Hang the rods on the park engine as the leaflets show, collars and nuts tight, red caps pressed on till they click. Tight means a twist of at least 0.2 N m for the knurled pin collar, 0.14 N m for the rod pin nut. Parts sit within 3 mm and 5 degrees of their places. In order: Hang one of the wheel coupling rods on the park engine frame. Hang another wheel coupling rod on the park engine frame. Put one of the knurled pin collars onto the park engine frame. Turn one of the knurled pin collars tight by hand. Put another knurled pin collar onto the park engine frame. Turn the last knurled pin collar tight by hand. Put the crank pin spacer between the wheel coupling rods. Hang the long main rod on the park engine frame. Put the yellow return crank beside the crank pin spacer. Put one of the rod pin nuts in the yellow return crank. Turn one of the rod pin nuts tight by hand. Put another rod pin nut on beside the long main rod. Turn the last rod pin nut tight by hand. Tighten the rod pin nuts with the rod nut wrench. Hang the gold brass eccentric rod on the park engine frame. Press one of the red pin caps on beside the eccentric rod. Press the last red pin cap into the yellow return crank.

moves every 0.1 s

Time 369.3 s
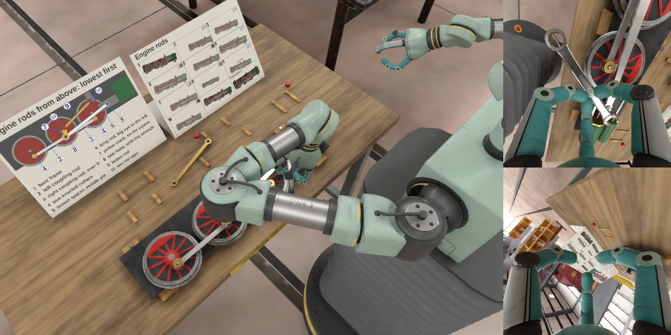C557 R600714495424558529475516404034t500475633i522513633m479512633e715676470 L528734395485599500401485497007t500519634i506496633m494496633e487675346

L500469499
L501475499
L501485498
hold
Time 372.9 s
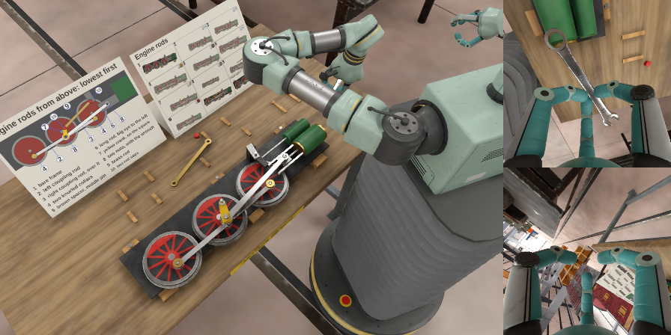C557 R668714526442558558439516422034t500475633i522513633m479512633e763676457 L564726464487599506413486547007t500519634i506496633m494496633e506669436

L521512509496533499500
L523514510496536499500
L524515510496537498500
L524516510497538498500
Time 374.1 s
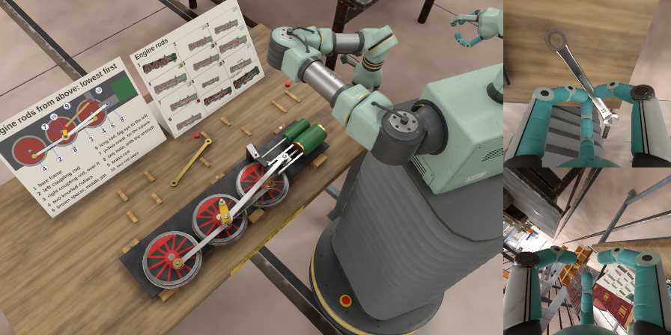C557 R668714526442558558439516422034t500475633i522513633m479512633e763676457 L589745476499600505523495597007t500519634i506496633m494496633e522674453

L524526510500537498500
L523528510501537499500
L521532510501535499500
L519534508501531499500
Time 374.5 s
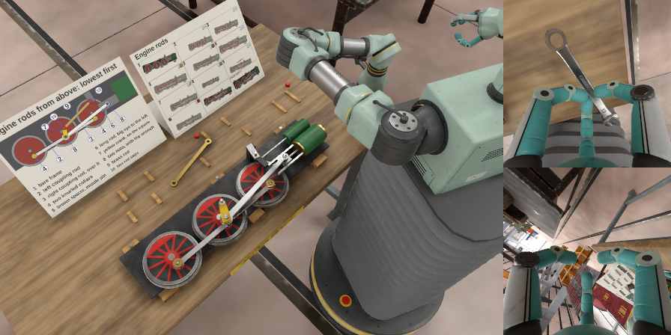C557 R668714526442558558439516422034t500475633i522513633m479512633e763676457 L596755479502600504560495580007t500519634i506496633m494496633e528678457

L513532506501523498500
L508527503501514499500
L504517501501507499500
hold
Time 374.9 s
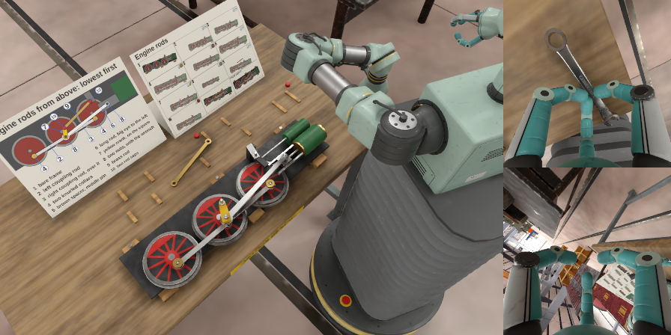C557 R668714526442558558439516422034t500475633i522513633m479512633e763676457 L599763481504600504573494568007t500519634i506496633m494496633e532684459

hold
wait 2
L499499499
hold
L498500498
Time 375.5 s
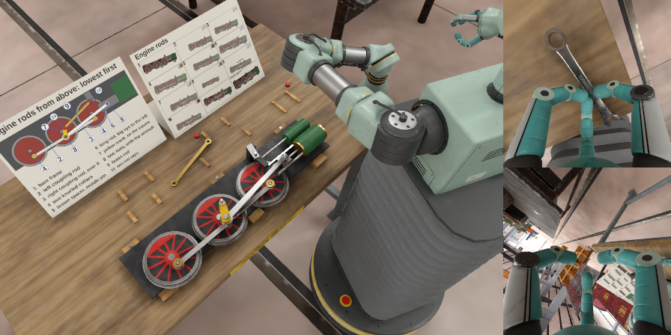C557 R668714526442558558439516422034t500475633i522513633m479512633e763676457 L600764481505600505573494568007t500519634i506496633m494496633e532685459

L499502498
L499504498
L500505499
L499506499
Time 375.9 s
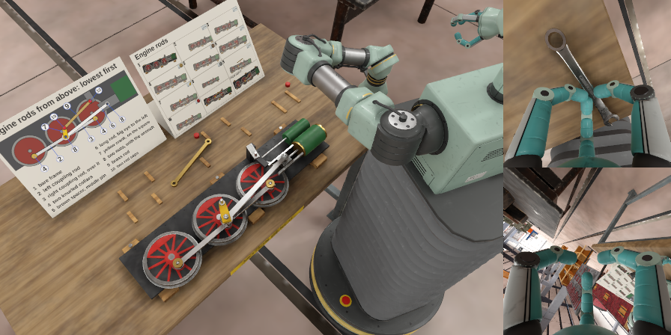C557 R668714526442558558439516422034t500475633i522513633m479512633e763676457 L599765481505600505573493568007t500519634i506496633m494496633e532686459

L499506499
L499505499
hold
hold
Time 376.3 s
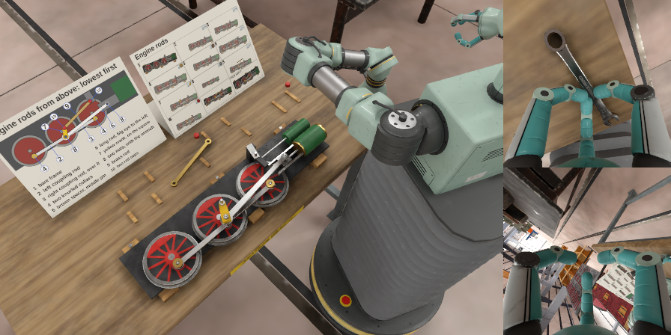C557 R668714526442557558439516422034t500475633i522513633m479512633e763676457 L599767481505600505573493568007t500519633i506496633m494496633e532687459

L500498499
hold
hold
hold
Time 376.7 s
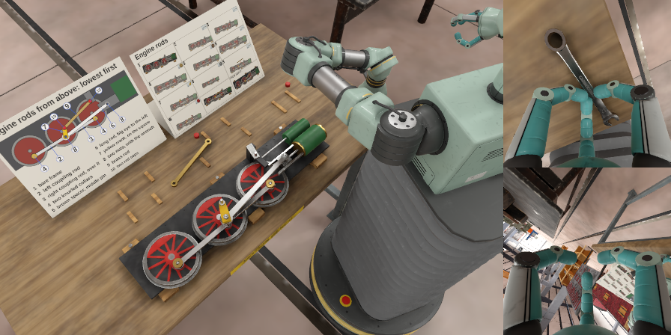C557 R668714526442558558439516422034t500475633i522513633m479512633e763676457 L599767481505600505573493568007t500519633i506496633m494496633e532687459

L499499498
hold
Li496503497m503503497
Lt500500499i504498499m496498499
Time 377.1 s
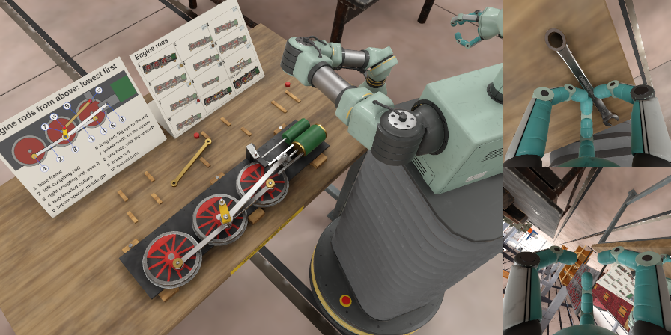C557 R668714526442557558439516422034t500475633i522513633m479512633e763676457 L599767481505600505573493568007t500519633i506496633m494496633e532687459

L500498498t500505501i513493500m487493500
Lt500507499i516491500m484492500
Lt500507500m485492501
Lt500503499m492496500
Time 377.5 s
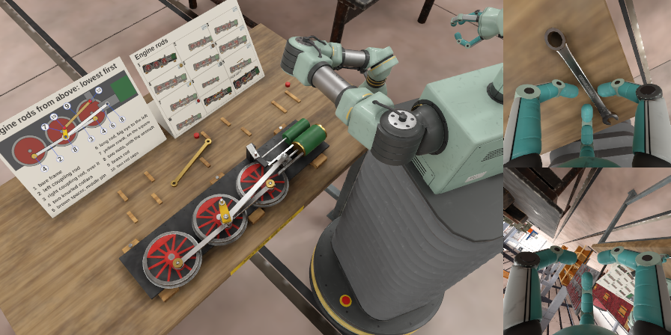C557 R668714526442558558439516422034t500475633i522513633m479512633e763676457 L599767481505600505573493568034t500526633i521488633m479488633e532687459

L499499499
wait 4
L500498499
hold
hold
L499498499
L499497499
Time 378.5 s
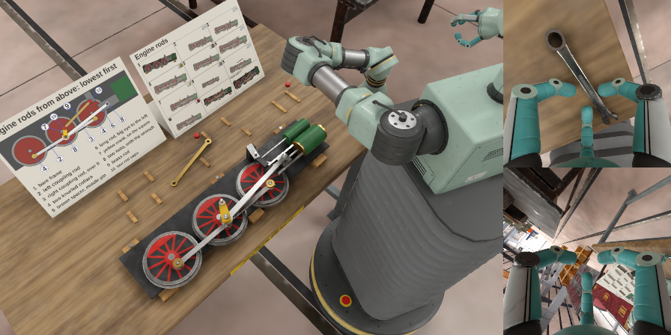C557 R668714526442558558439516422034t500475633i522513633m479512633e763676457 L599766481505600505573494568036t500526632i522487633m477487632e532686459

hold
hold
hold
L500491499
L499482499
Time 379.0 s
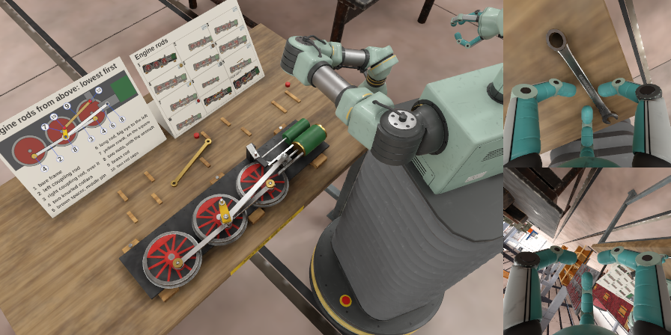C557 R668714526442558558439516422034t500475633i522513633m479512633e763676457 L599766481505600505573494568036t500526632i522487633m477487632e532686459

L496468499502501500500
L491457501504503500500t500502500i502499500m498499500
L479449502510507501500
L465446505516511502500
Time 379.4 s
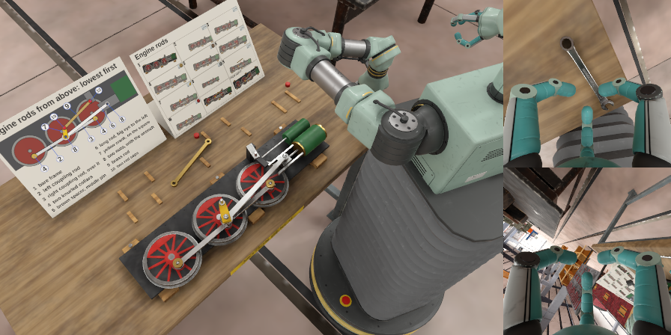C557 R668714526442557557439516422034t500475633i522513633m479512633e763676457 L598756481505600507574492567038t500527632i523486633m477487632e529677457

L451450507524515504500
L442458507529517505500
L436467505532519508500
L432474504532520510500
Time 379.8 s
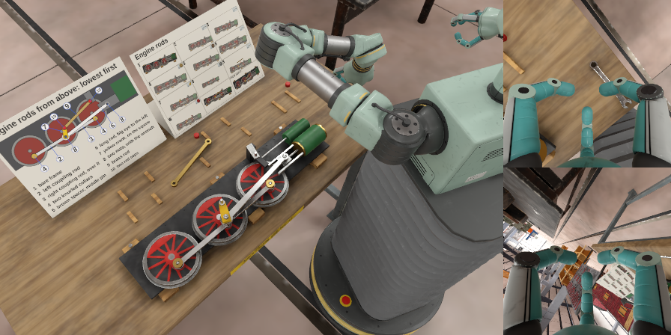C557 R668714526442557558439516422034t500475633i522513633m479512633e763676457 L582741485504594533584479550040t500528632i524486633m475486632e512665444

L430479502530520512500
L428484500526520514500
L426488497520519516500e457502417
L424492494514519517500e466506416
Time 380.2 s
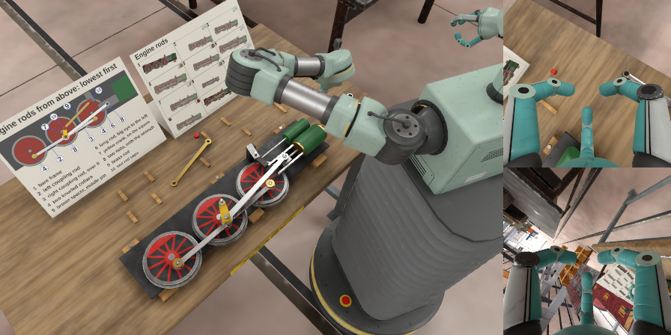C557 R668714526442557558439516422034t500475633i522513633m479512633e763676457 L556733487503578563597482519041t500528632i524486633m475486632e496665418

L423495491507518517500e474504419
L423498487500518517500e482504426
L425499484493518517500e489498439
L428501481487518516500e495494455
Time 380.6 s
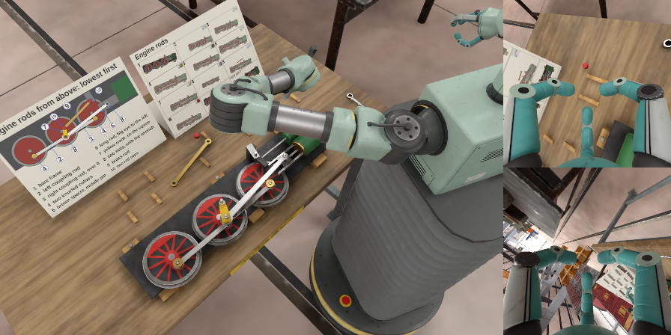C557 R667714526442557558439516422034t500475633i522513633m479512633e763676457 L531733484501576565600500498041t500528632i524486633m475486632e488666393

L430502478481518515500e498490469
L432504474477518514500e500493482
L434506469474518512500e500498489
L437508465472518509500e500501497
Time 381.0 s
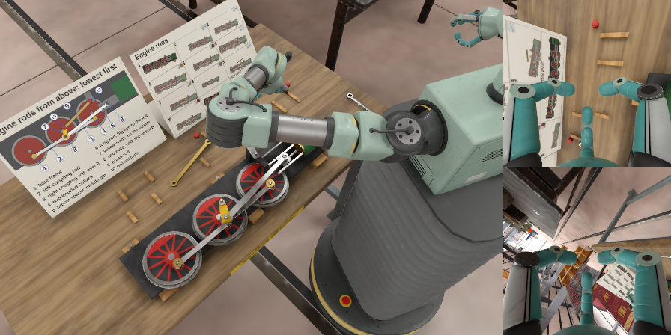C557 R667714526442558558439516422034t500475633i522513633m479512633e763676457 L507735475498589545596514476041t500528632i524486633m475486632e488664384

L439510460472517507500e500503500
L442511457474516505500
L444514453478514504500
L445515450482512503500e499508489
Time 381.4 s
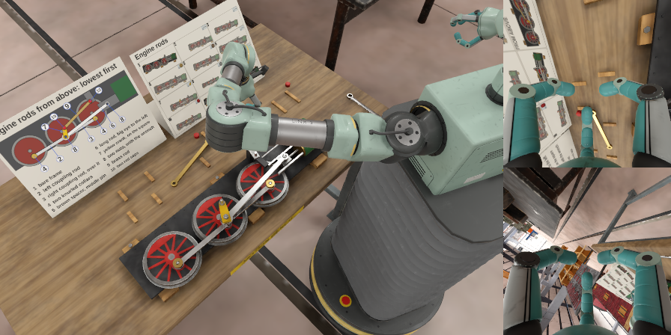C557 R667714526442558558439516422034t500475633i522513633m479512633e763676457 L488739462498598518589510456041t500528632i524486633m475486632e488665382

L447517446487509503500e499513479
L449518444491506502500
L451520442
L452522442
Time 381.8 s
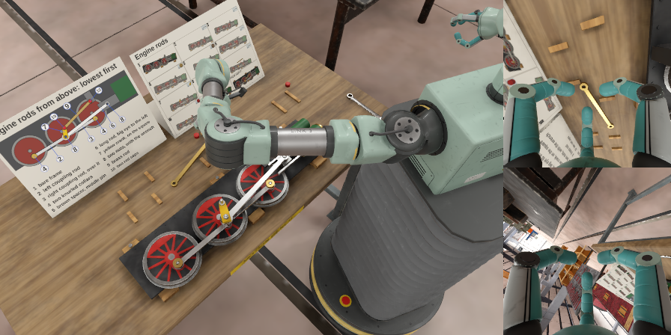C557 R667714526442558558439516422034t500475633i522513633m479512633e763676457 L470745444497600507585506448041t500528632i524486633m475486632e488670373

L454525444
L455527448
L461526461
L469523477
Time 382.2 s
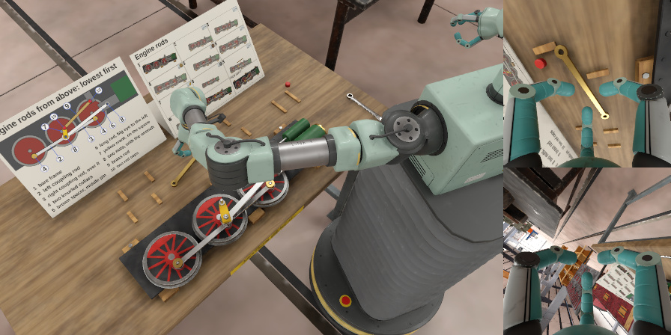C557 R667714526442558558439516422034t500475633i522513633m479512633e763676458 L455754427498600506585505448041t500528632i524486633m475486632e489674364

L481515490
hold
hold
hold
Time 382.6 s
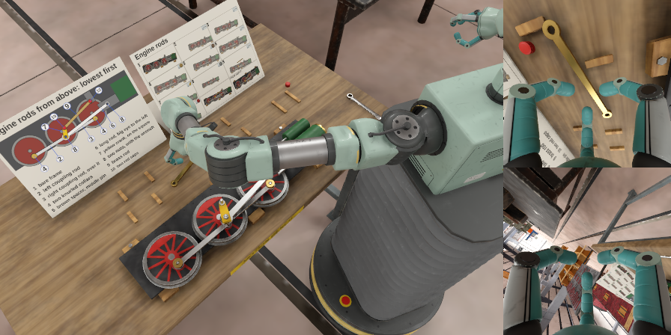C557 R667714526442558558439516422034t500475633i522513633m479512633e763676458 L450758425497600506585505448041t500528632i524486633m475486632e488674366

hold
hold
hold
L502498501
hold
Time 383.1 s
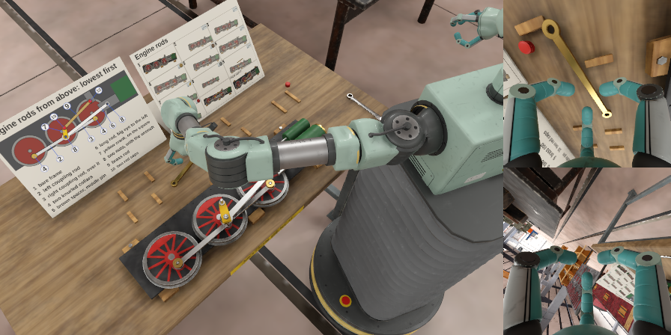C557 R667714526442558558439516422034t500475633i522513633m479512633e763676458 L450758425497600506585506448041t500528632i524486633m475486632e488674366

hold
hold
hold
L502507501
L502516504
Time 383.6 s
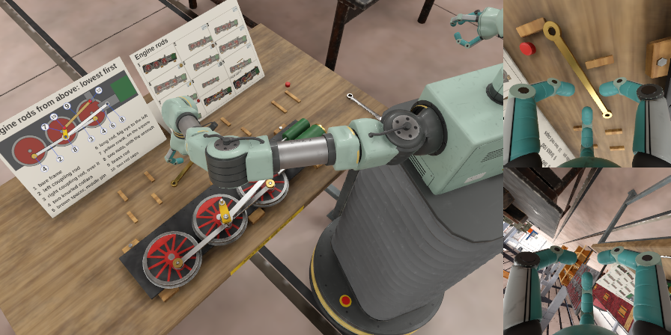C557 R667714526442558558439516422034t500475633i522513633m479512633e763676458 L451758425497600506585506448041t500528632i524486633m475486632e488674366

L502522504500501500500
L501522504
L501516502
hold
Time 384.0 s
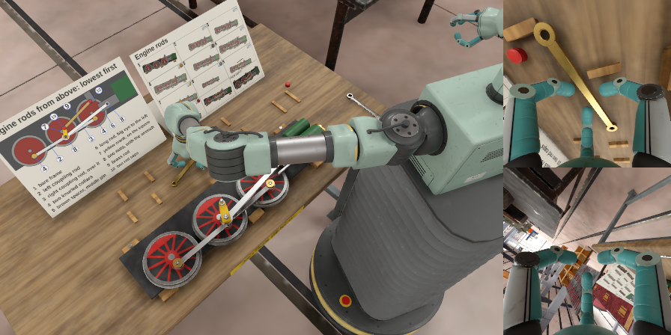C557 R667714526442558558439516422034t500475633i522513633m479512633e763676458 L451765427497600506585506447041t500528632i524486633m475486632e488676370

hold
hold
hold
hold
Lt500494500i496503500m504502500
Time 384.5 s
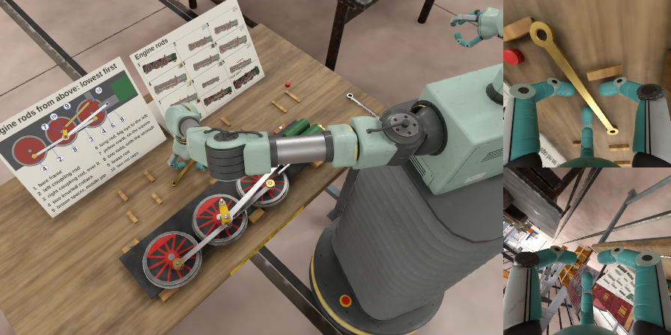C557 R667714526442558558439516422034t500475633i522513633m479512633e763676457 L451767427497600506585506447040t500528632i524486633m475486632e488676370

hold
Li496503500
Lt500497500i495503500m504502500
Lt500498500i495502500m504502500
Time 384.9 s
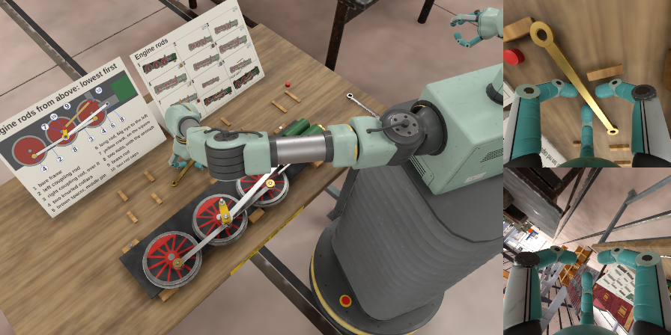C557 R667714526442558558439516422034t500475633i522513633m479512633e763676457 L451767427497600506585506447029t500522632i519489633m480488632e488676370

Lt500498500i495503499m504502500
Lt500497500i495503499m504502500
Lt500497500i495503500m504503500
Lt500496500i501500500m504503500
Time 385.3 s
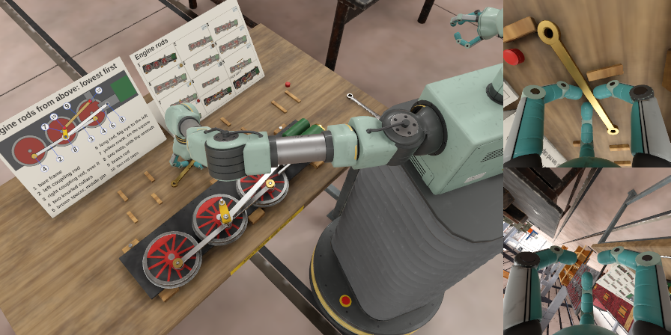C557 R667714526442558558439516422034t500475633i522513633m479512633e763676457 L451767427497600506585506447019t500518633i514492633m484491632e488676370

Lt500496500i502499500m504503500
Lt500496500m504502500
Lt500501500m504503500
Lm504503500
Lm505504499
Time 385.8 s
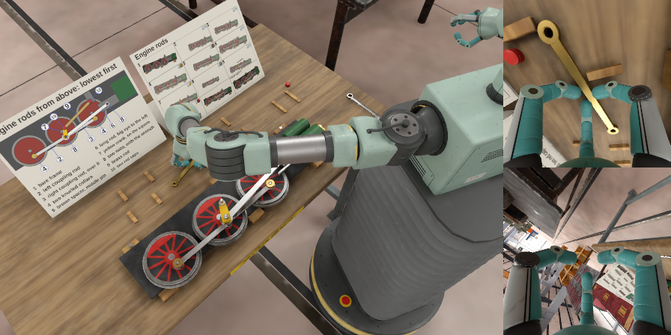C557 R667714526442558558439516422034t500475633i522513633m479512633e763676458 L451766427497600506585506447018t500518633i516491632m488492633e488676370

Lm505504499
Lm505504499
Lm505504499
Lm505504499
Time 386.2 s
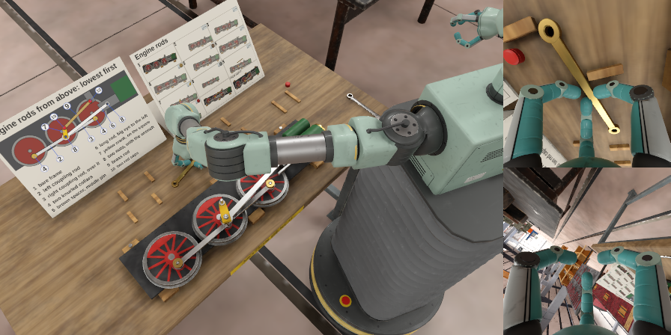C557 R667714526442558558439516422034t500475633i522513633m479512633e763676458 L451767427497600506585506447016t500519633i516491632m492494634e488676370

Lt500496498i497502498m503503497
Lt500492495i491505494m508506491
L501499499t500487492i486508490m513509486
Li487508490m513510486
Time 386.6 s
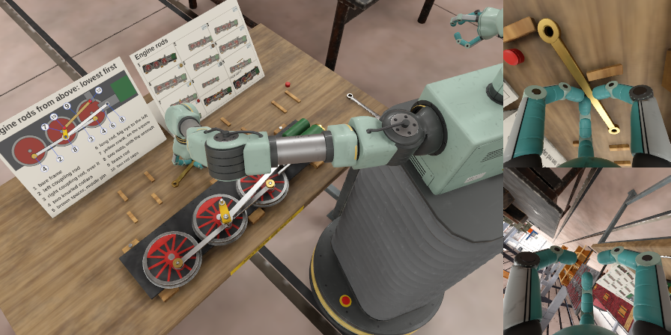C557 R667714526442558558439516422034t500475633i522513633m479512633e763676458 L451767427497600506585506447009t500517632i510493629m497494631e488676370

Lt500487492i490507493m511511489
hold
hold
hold
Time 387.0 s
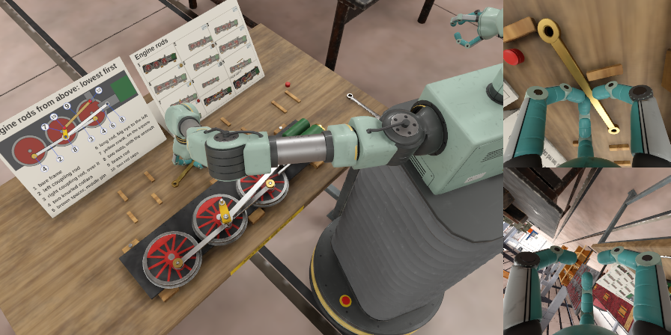C557 R667714526442558558439516422034t500475633i522513633m479512633e763676458 L451767427497600506585506447008t500517632i510493630m497494631e488676370

L501495499
L501491499
L501485499
L501479499501499500500
